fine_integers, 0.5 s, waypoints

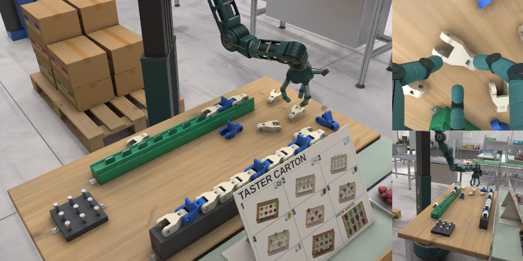R 455 -186 81, 2 3 -100, -48 -88 -4, 46, tips 0 -31 152, 28 16 152, -27 16 153. Base. Camera 262 -1548 921, -12 80 -59, 99 13 -4
45455,-18624,8137,-30065,7713,-142,4626,0,-3086,15192,2763,1595,15248,-2730,1576,15256,0,0,0

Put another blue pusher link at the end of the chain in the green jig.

45536,-18778,3098,-29961,7889,-186,4622,0,-3095,15191,2749,1599,15254,-2725,1562,15261,9,0,0
